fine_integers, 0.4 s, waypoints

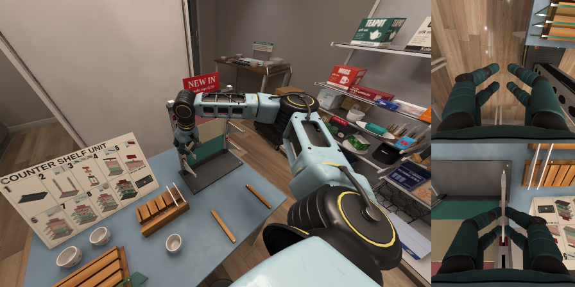R 533 -248 986, 23 -2 -97, 4 100 -1, 0, tips 19 -6 130, 19 7 131, -19 7 130, -19 -7 130. L 204 500 984, 0 0 -100, 0 -100 0, 12, tips 19 15 131, 19 -14 131, -19 -14 131, -19 14 131. Base. Head -40 40. Camera 117 -54 1386, 59 -49 -64, -64 -77 0
53305,-24816,98559,613,29057,-161,0,1867,-631,12999,1857,727,13051,-1857,675,13027,-1857,-691,13023,20441,49979,98352,31395,61,-48,1226,1857,1452,13124,1857,-1393,13112,-1857,-1394,13112,-1857,1424,13110,0,0,0,-6974,6976

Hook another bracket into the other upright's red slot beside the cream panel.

54874,-24882,98735,578,29121,-221,0,1866,1468,11814,1857,-2441,10961,-1857,-2473,10902,-1857,2246,10970,20439,49998,98341,31383,59,-52,1263,1857,1473,13131,1857,-1394,13125,-1857,-1395,13124,-1857,1460,13122,-6,-7,-3,-6973,6976
